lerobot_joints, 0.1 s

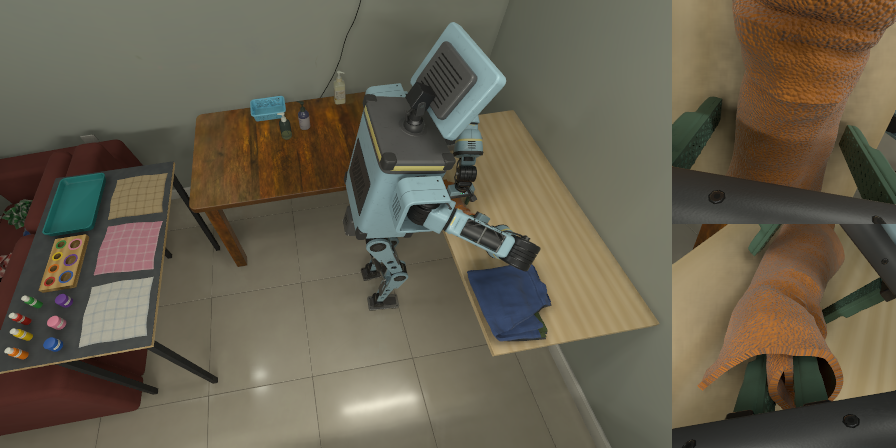R joints 93 38 -137 105 34 15 146, 344 -71 844, 0 84 -54, 53 46 71, 13. L joints 100 8 -129 105 -104 51 13, 328 27 825, 1 -3 -100, -100 0 -1, 97. Torso joints 505. Base. Camera -341 -902 2207, 5 55 -83, 99 -15 -4
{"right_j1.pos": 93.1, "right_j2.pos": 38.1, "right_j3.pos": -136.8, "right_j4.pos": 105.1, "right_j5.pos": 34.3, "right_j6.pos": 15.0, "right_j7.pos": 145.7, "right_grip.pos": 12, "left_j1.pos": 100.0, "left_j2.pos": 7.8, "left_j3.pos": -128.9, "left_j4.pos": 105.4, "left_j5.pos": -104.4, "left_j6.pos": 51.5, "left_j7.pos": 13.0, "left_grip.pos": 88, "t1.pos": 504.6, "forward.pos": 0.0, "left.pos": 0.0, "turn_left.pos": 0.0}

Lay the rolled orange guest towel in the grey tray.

{"right_j1.pos": 93.3, "right_j2.pos": 38.0, "right_j3.pos": -137.0, "right_j4.pos": 105.2, "right_j5.pos": 34.3, "right_j6.pos": 14.9, "right_j7.pos": 145.9, "right_grip.pos": 7, "left_j1.pos": 99.3, "left_j2.pos": 7.5, "left_j3.pos": -129.2, "left_j4.pos": 104.7, "left_j5.pos": -104.9, "left_j6.pos": 51.2, "left_j7.pos": 12.9, "left_grip.pos": 88, "t1.pos": 504.7, "forward.pos": 0.0, "left.pos": -0.1, "turn_left.pos": 0.0}
